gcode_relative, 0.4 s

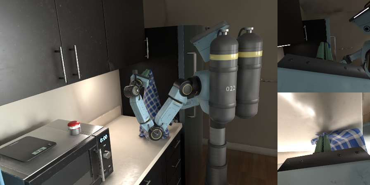R 335 278 933, -15 65 -75, -96 -26 -4, 3. L 171 414 1441, 61 -69 39, -63 -72 -29, 2. Camera -1141 861 1678, 93 -27 -26, -30 -95 -7

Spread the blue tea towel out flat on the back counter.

T1 G91 G1 X1.6 Y-8.2 Z54.2 A6.4 B-13.1 C5.0 S2.5
T2 G91 G1 X-8.9 Y36.9 Z-9.5 A-6.9 B0.8 C5.4 S2.6
